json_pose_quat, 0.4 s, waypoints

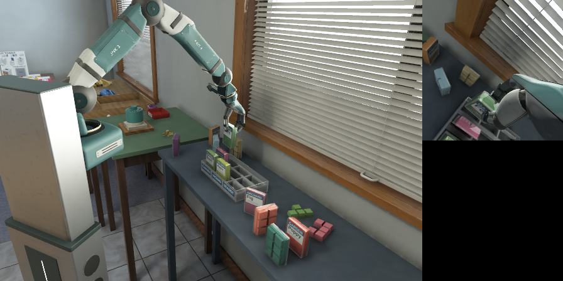R 535 -320 186, -17 17 -97, 76 -61 -25, 19, tips 16 31 123, 20 65 124, 4 66 125. Base. Camera -582 -727 643, 84 37 -39, 41 -91 2
{"arm": {"position": [0.535, -0.320, 0.186], "rotation": [0.117, -0.895, -0.428, 0.042], "gripper": 0.019, "thumb": [0.016, 0.031, 0.123], "index": [0.020, 0.065, 0.124], "middle": [0.004, 0.066, 0.125]}, "base": [0.000, 0.000, 0.000]}

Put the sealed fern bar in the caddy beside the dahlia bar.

{"arm": {"position": [0.534, -0.328, 0.137], "rotation": [0.103, -0.890, -0.442, 0.045], "gripper": 0.005, "thumb": [0.016, 0.053, 0.115], "index": [0.020, 0.049, 0.119], "middle": [0.005, 0.057, 0.121]}}
